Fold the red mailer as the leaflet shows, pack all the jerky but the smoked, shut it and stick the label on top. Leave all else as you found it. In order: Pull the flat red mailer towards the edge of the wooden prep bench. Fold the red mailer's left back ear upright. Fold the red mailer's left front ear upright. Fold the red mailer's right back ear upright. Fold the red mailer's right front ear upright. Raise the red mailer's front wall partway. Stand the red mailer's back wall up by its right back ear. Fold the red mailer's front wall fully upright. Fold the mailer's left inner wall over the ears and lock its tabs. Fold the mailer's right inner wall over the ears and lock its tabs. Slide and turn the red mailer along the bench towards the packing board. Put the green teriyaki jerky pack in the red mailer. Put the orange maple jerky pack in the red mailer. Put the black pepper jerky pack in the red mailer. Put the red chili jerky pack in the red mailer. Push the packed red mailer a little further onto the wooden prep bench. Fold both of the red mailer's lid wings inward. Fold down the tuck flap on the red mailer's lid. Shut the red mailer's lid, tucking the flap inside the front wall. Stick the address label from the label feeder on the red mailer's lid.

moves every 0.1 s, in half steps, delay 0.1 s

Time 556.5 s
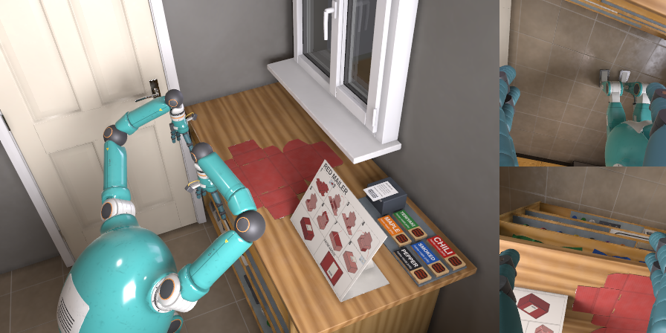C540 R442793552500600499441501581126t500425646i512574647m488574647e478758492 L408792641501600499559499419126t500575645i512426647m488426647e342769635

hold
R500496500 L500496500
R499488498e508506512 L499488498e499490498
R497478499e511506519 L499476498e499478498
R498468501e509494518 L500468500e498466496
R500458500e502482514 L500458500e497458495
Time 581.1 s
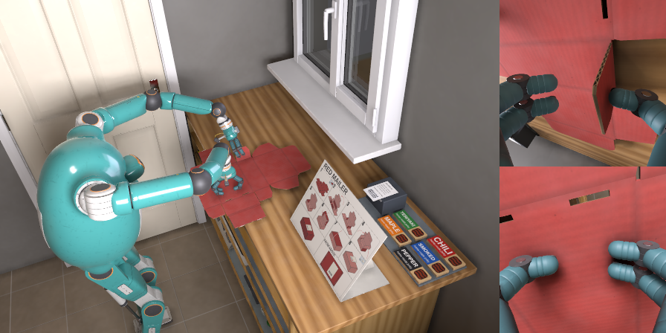C540 R447850629500600503402500481045t500469629i512531631m488531631e433769558 L465837675537587468495536593045t500533630i512470631m488470630e370768699

Rt500499502 L522538452512496506500
Rt500499502 L515542466509496505500t500498500e530506466
L511536477508498503500
R499516498i500504503 L506522490
L500508500
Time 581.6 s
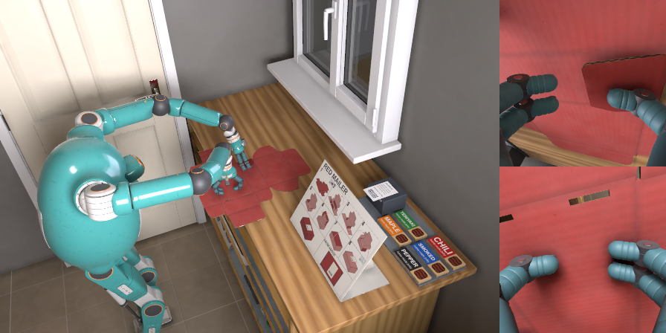C540 R447850629499600503402499481044t500469630i512530630m488531631e433769558 L470846664533592478490526596044t500531629i512470631m488470630e380769688

Rt500498501 L491492513496502500500
Ri500504504m500501500 L479474530490502498500t500501501
L464456546487502495500
Ri500505504m500501500 L449448551485504496500
Rm500500501 L420460542481504502500t500501500
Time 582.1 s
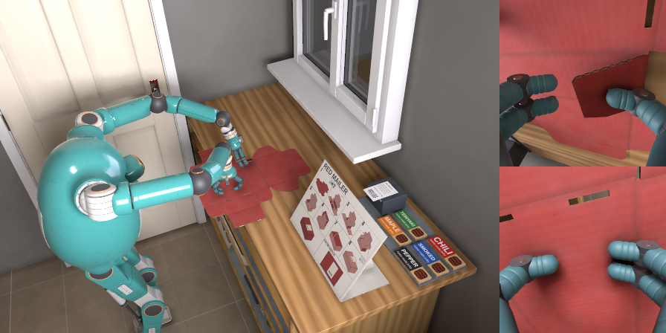C540 R447850629499600503402499481045t500469630i512530630m488531631e433769558 L465841669534590474491531595044t500531630i512470631m488470630e374768695

Rm500500501 L396476527479502508500e408482568
Rm500499500 L382490518478502510500e403484562
L377500512478504510500e401490552
L377512507480504509500e402494540
L378518505480502509500e405494532
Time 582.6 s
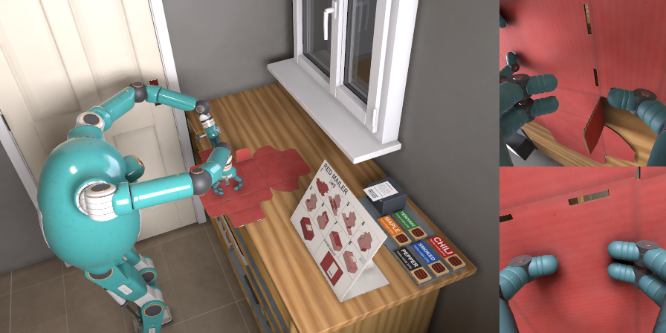C540 R447850629499600503402499481045t500469629i512530630m488531631e433769558 L437835676529586457492547588044t500532630i512470631m488470630e349763713

Ri500506504 L379524502480502509500e407494524
L386530503482502509500e417498517
L422548504487502506500e449512509
L457570498491502504500e485532501
L491562482
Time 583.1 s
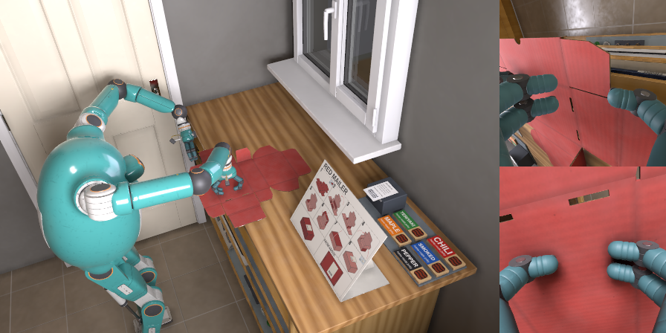C540 R447850629499600503402500481044t500469629i512530630m488530631e433769558 L407842677523580444489559580045t500532630i512470631m488470630e327763719

L510538466
L516510459504500503500
Ri500506504 L517482461506500504500
Rt500497502 L515456466511500504500
L512440470516500506500
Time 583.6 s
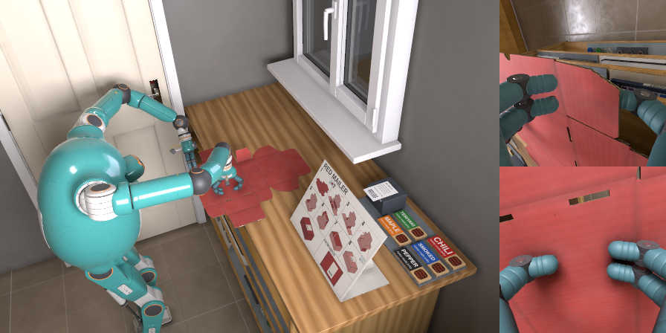C540 R447850629499600503402499481044t500469629i512530630m488530631e433769558 L408849669521580444488559580045t500532630i512470631m488470630e331767718

L517442461521500508500e537452494
Ri500507505 L521458446522500509500e556462487
L526480434520500508500
L526504434519500507500t500498499
L524524440516500506500
